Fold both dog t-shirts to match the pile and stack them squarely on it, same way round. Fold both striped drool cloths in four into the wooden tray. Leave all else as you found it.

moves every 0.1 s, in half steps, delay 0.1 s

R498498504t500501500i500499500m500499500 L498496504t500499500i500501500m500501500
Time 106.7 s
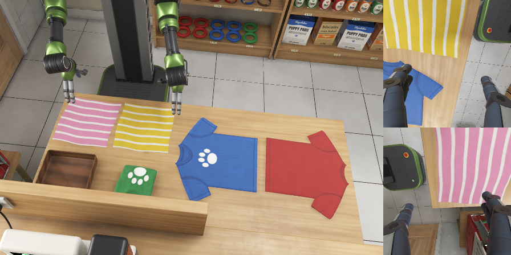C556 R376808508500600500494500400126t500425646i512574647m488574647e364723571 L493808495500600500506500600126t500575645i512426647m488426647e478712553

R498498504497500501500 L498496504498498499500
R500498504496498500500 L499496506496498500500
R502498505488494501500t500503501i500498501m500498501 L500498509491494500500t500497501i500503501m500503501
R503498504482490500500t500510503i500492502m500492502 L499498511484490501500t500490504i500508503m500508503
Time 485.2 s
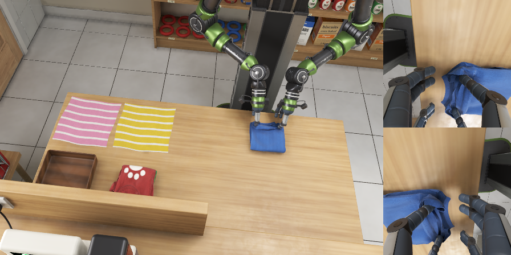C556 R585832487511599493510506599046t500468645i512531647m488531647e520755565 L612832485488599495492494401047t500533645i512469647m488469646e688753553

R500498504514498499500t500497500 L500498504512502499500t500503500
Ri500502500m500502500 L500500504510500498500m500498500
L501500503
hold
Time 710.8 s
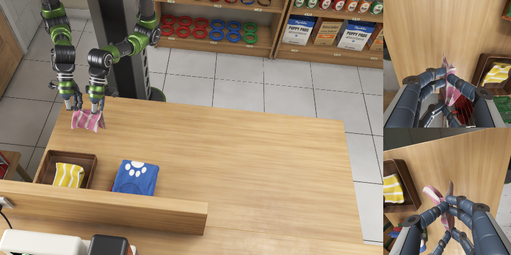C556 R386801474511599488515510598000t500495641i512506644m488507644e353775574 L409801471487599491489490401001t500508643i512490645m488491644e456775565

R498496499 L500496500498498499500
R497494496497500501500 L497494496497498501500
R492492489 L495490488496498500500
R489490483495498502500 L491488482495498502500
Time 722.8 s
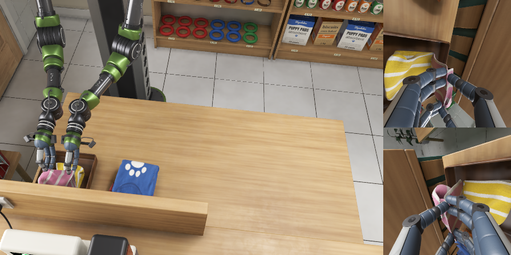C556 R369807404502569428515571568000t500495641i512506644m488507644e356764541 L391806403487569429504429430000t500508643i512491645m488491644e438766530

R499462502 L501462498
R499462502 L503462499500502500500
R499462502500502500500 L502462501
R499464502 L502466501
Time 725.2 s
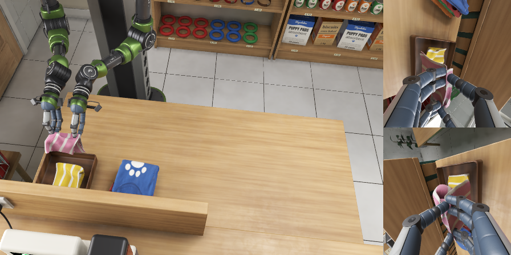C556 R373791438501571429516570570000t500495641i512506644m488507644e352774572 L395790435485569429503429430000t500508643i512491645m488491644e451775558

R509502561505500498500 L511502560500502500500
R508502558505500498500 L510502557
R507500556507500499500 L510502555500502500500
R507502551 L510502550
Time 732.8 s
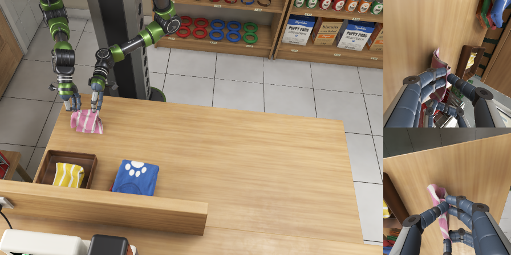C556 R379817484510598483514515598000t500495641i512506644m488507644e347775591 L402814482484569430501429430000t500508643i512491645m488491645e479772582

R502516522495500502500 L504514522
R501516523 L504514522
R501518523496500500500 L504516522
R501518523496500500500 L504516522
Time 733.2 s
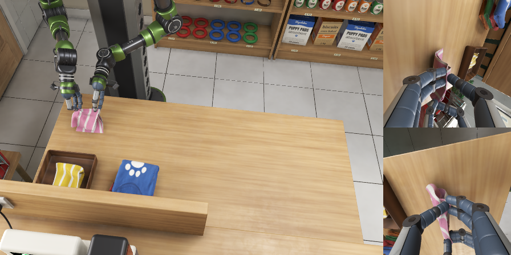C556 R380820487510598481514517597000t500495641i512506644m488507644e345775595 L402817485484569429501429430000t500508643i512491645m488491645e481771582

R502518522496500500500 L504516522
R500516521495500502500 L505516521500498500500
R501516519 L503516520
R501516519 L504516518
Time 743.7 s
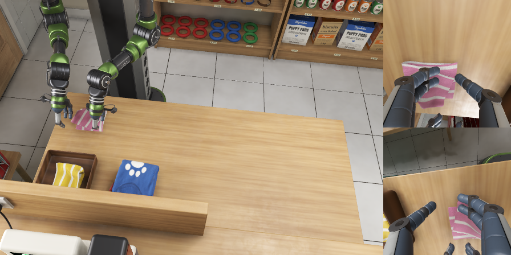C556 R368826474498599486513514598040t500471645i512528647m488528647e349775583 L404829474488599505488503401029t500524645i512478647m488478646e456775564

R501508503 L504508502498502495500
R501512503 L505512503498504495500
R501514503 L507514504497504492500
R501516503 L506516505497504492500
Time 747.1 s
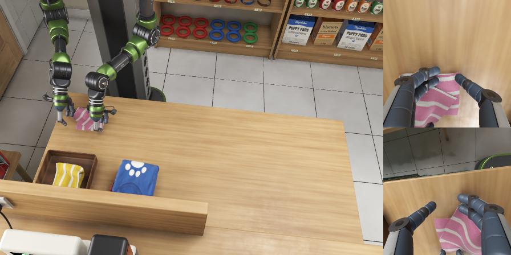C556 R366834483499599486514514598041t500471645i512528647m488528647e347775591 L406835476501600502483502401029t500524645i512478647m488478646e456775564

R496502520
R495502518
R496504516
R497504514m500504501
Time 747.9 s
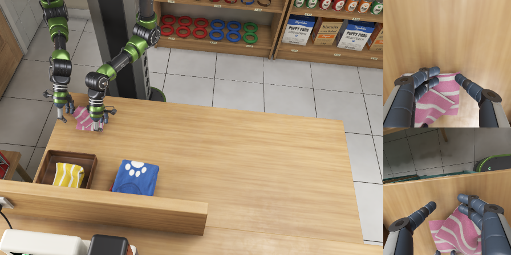C556 R365834487499599486514514598041t500471645i512528647m488528646e346775595 L406835476501600502483502401029t500524645i512478647m488478647e456775564

hold
Rm500504501
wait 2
R500502504499498502500
hold
R498502508
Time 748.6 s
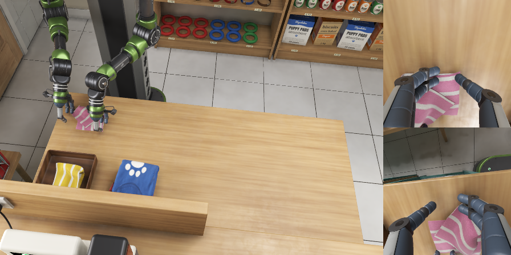C556 R365834487499599486513514598041t500471645i512528647m488528647e346775596 L406835476501600502483502401029t500524645i512478647m488478647e456775564

R499502511
R497502514
R499502515m500503501
R497502519
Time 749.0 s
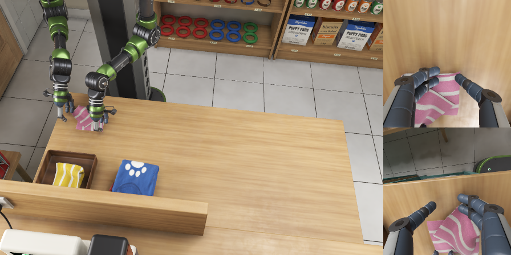C556 R365834488498599486513514598041t500471645i512528647m488528647e346775597 L406835476501600502483502401029t500524645i512478647m488478647e456775564

R499502520
R498502521
R497502523500498500500
R496502525
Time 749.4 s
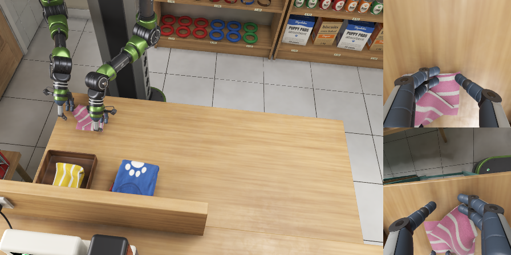C556 R364834491499599486513514598040t500471645i512528647m488528647e345774599 L406835476501600502483502401029t500524645i512478647m488478647e456775564

R498502526
R498502526
R498502526
R497502528499498502500m500504501
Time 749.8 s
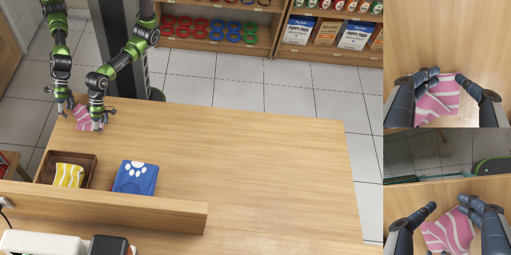C556 R364834494499599486512514598040t500471645i512528647m488528647e344774602 L406835476501600502483502401029t500524645i512478647m488478647e456775564

R497502528
R497502528
R497502528500498500500
R497502528
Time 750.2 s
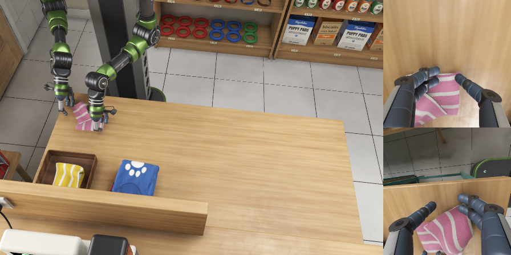C556 R363834498499599485511515598040t500471645i512528647m488528647e343773606 L406835476501600502483502401029t500524645i512478647m488478647e456775564

R498502526 Lm500498501
R499502524502498501500
R499502524
R498502521
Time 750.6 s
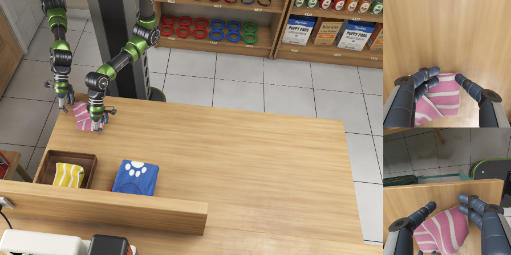C556 R363834501499599486511514598040t500471645i512528647m488528647e342772609 L406835476501600502483502401029t500523645i512478647m488478647e456775564

R497502519
R498502517
R499502515
R498502512
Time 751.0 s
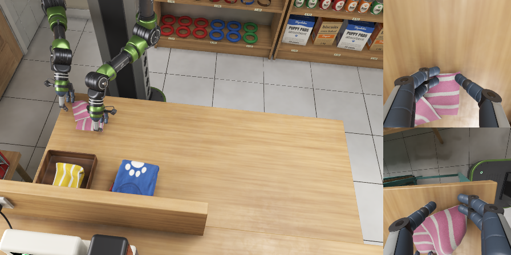C556 R363834504499599486510514599040t500471645i512528647m488528647e342772611 L406835476501600502483502401029t500523645i512478647m488478647e456775564

hold
R499502506m500505501
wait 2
R500498504
R500492504
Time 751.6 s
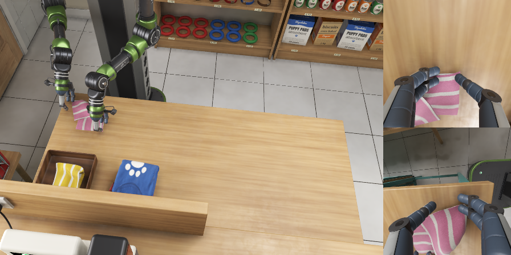C556 R363834505499599486510514599040t500471645i512528647m488528647e341771612 L406835476501600502483502401029t500523645i512478647m488478647e456775564

R499480502
R499470502
R500462500m500498500
R500460500m500496499
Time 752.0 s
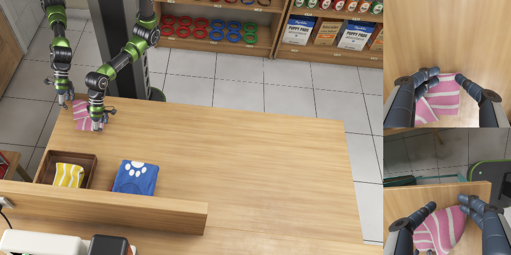C556 R363832505499599486510514599043t500471645i512528647m488532647e341771612 L406835476501600502483502401029t500523645i512478647m488478647e456775564

R500466500
R501472498
R505482496
R507486490t500501500i500499500
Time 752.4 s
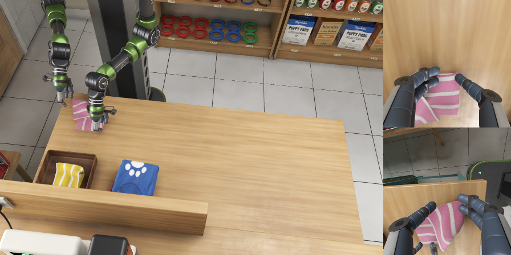C556 R363827505499599486510514599041t500471645i512528647m488529647e341771613 L406835476501600502483502401029t500523645i512478647m488478647e456775564

R515492485501498498500t500504499i500497499m500497499
R521494477t500502500i500499500m500498500
R527496469504498497500t500504499i500497499m500497499
R533496463505500496500t500500501i500499500m500499500
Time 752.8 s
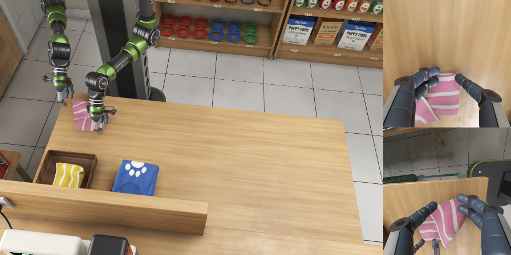C556 R364825502499599487510513599037t500473645i512526646m488527646e341772610 L406835476501600502483502401029t500523645i512478647m488478647e456775564

R538496459505500494500t500504500i500497500m500498500
R539498455507500495500t500500501i500499501m500499501
R540496453507500495500t500504499i500497500m500497500
R540496453507500495500t500499500i500501500m500501500
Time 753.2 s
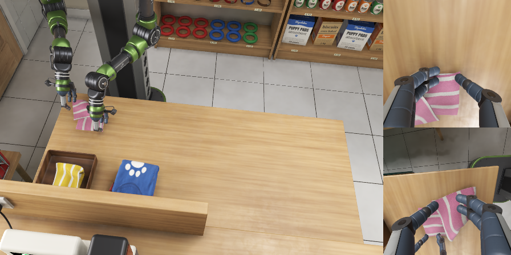C556 R369825496502599489510510599032t500475645i512524646m488525646e343774602 L406835476501600502483502401029t500523645i512478647m488478647e456775564

R539496455505500494500i500499500m500499500 L502498501
R536496458505500494500t500499500 L502496501
R529498461505500494500 L502490501
R523498465505500496500m500501500 L499486502
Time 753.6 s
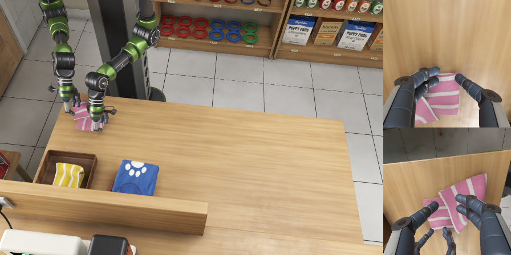C556 R376825489505600493510506599032t500475645i512524646m488524646e346775592 L406835476501600502483502401029t500523645i512478647m488477647e456775564

R518500471505500496500t500503499i500498499m500498499 L499484502m500499500
R513502475505500496500t500501500i500499500m500498500 L499486502m500501499
R509508478505500496500t500504499i500497499m500497499 L499488502499498502500m500502499
R508512477505498496500t500500501i500500501m500499501 L497492501500498504500
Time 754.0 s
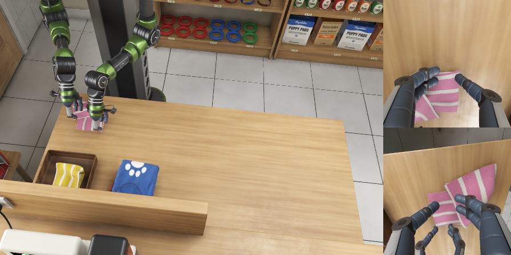C556 R379825484507600496510503599029t500477645i512522646m488523646e349775586 L406833476501600502483502401029t500523645i512478647m488476647e456775565

R507516479505498496500t500503500i500497500m500498500 L496494500501496507500
R507518479505500494500t500499501i500500501m500500501 L494496499503496508500
R506520480505500496500 L491496500503494511500
R507520483505500496500i500501500 L489496499503494511500
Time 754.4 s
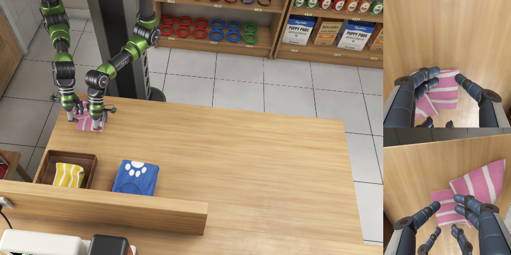C556 R380827481509600499509500600026t500479645i512521646m488521646e350775581 L406832476498600502485502401029t500523645i512478647m488478646e456775565

R506518485 L489498499502492513500t500499500m500501500
R504518488504500497500 L489498499502492513500
R502514492502500496500 L491498500502494510500
R501510494 L495498502501496507500
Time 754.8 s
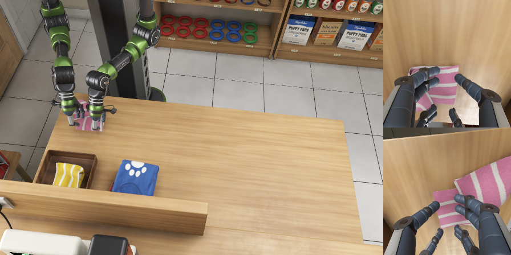C556 R381830478511599501509498600027t500477646i512521647m488522647e351775578 L404832475491600504488503401028t500523645i512478647m488478646e456775564

hold
hold
L499500502
hold
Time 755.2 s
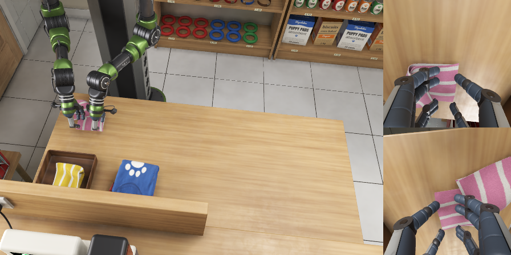C556 R381832477513599502509497600028t500477646i512522646m488522647e351775577 L403832475488599504490503401027t500523645i512478647m488479646e456775564

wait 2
R501500503
R501502503 L501502503
R501506503 L501504503
R500510504 L500508504
R500512504 L500510504
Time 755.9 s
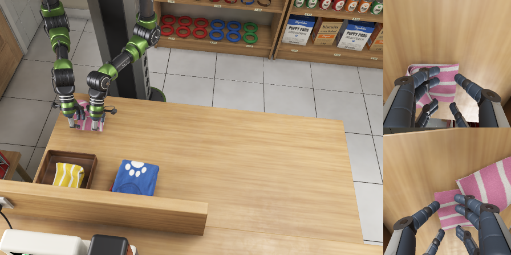C556 R381832477513599502509497600028t500477646i512522646m488522647e351775577 L403833475488599504490503401027t500523645i512478647m488479646e456775564

R500514504t500501500m500499500 L499512506
R498514504 L499512506
R498514504 L500512504
R498510504 L500510504
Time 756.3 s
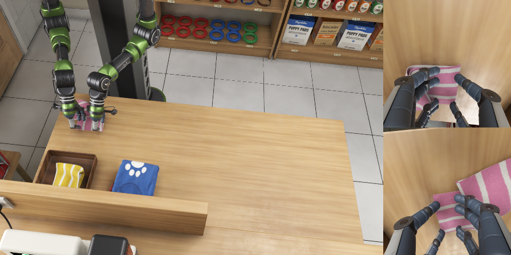C556 R381835478512599502509497600026t500478646i512522646m488521647e351775577 L403835476488599504490503401027t500523645i512478647m488479646e456775565

R501508503 L501508503
Rt500499500
Rt500499500
R501508503t500505499i500496499m500495499 L499506502t500493498i500504499m500505499
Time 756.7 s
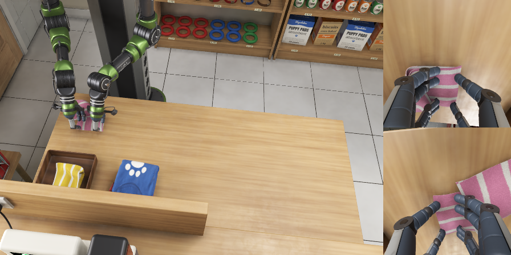C556 R381835478512599501509498600026t500478645i512522646m488521647e351775577 L403835476488599504490503401027t500523645i512479646m488479646e456775565

Rt500511496i500492497m500491497 Lt500486495i500509498m500510497
R500510504t500518493i500487496m500486495 L499508502t500480492i500515496m500515495
Rt500517493i500486496m500486495 L502506501t500484493i500514496m500514495
Lt500492497i500509498m500509498
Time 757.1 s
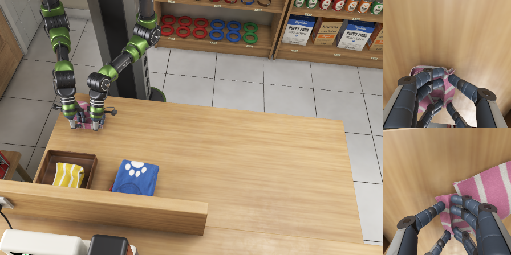C556 R381836478512599501509497600004t500491640i512513643m488511643e351775577 L403836476488599504490503401004t500509640i512488643m488488643e456775565

R499502502t500503500i500495500m500496500 Lt500498501i500502501m500503501
Rt500500502i500499501m500499501 Lt500501502i500499501m500500501
Rt500499502i500500501m500501501 Lt500502502i500498501m500499501
Rt500497502i500501501m500502501 Lt500503502i500497502m500498501
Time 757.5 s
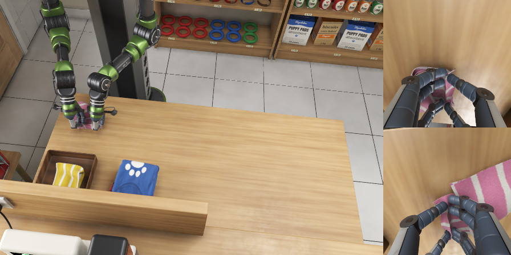C556 R381836478513599501509497600001t500492641i512511644m488509644e351775577 L403836476488599504490503401002t500509642i512491644m488490644e456775565

Rt500493503i500504502m500505502 Lt500506503i500494503m500496502
Rt500492503m500505502 Lt500507503m500496502
Rt500492504i500504503 Li500494503
Rt500495503i500502502m500501501 Lt500504502
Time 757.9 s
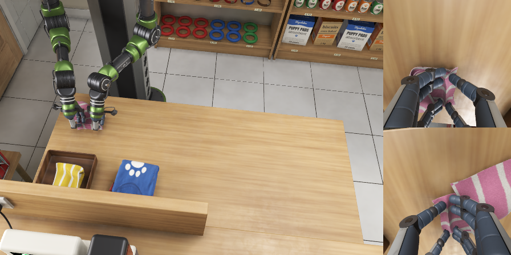C556 R381836478513599501509497600007t500489643i512512645m488514646e351775577 L403836476488599504490503401008t500512644i512489644m488486646e456775565

Rt500501500i500500501m500496499 L501506503t500499500i500499501m500502499
Rt500508497i500494498m500490497 Lt500494498i500502500m500506498
Rt500510496i500492497m500489496 Lt500492497i500504499m500508498
Rm500491497 Lt500491496i500506498m500508497
R500506504t500508497i500493498 Lt500489495i500509497m500509496
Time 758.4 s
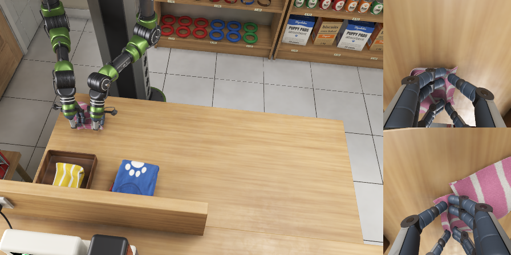C556 R381836477513599501509497600000t500492642i512510644m488509645e351775577 L403836476488599504490503401001t500509643i512491644m488490645e456775565

Rt500510496i500491497m500491497 Lt500489495i500509497m500510496
Rt500513494i500489496m500489495 Lt500488494i500509497m500510496
Rt500514493i500488495m500488494 L502504501t500488494i500509497m500511496
Li500509497
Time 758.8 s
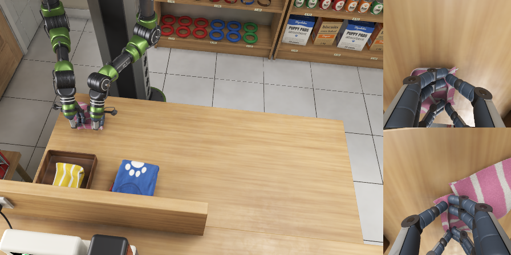C556 R381836477513599501510497600000t500493642i512510644m488509645e351775577 L403836476488599504490503401000t500506642i512493643m488492644e456775565

R498508504
Lt500488494
Li500509497
hold
hold
Lt500487494
Rm500488495
Lm500511495
Li500510496m500512495
L502506501
Lt500487493
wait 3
R498506504 L502504501
R498504504 L502502501
R498502504 L502500501
R498498504 L502496501
R498496504 L502494501
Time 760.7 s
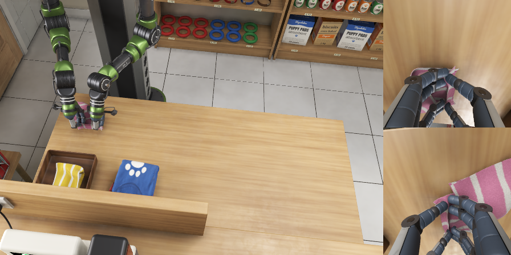C556 R381836478513599502510497600000t500493642i512510644m488508645e351775577 L403836476488599504490503401000t500505642i512495643m488492645e456775565

R499490502 L502488501
R499486502 L502484501
R499480502 L502480501
R498476499497500501500 L503476499497500501500
